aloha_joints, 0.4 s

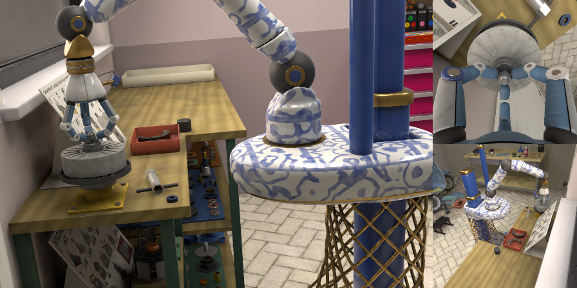R joints 4 31 25 89 -14 63 -83, 542 118 947, 0 -1 -100, -29 96 -1, 26, tips 0 -21 132, 18 10 132, -18 10 132. Torso joints 478. Camera 325 1209 1225, -5 -96 -28, -99 8 -7
[0.063, 0.533, 0.430, 1.555, -0.245, 1.107, -1.444, 0.18, 0.000, -0.021, 0.132, 0.018, 0.010, 0.132, -0.018, 0.010, 0.132, 0.478]

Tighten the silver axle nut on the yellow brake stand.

[0.196, 0.579, 0.637, 1.551, -0.380, 1.138, -2.314, 0.18, 0.000, -0.021, 0.132, 0.018, 0.010, 0.132, -0.018, 0.010, 0.132, 0.478]
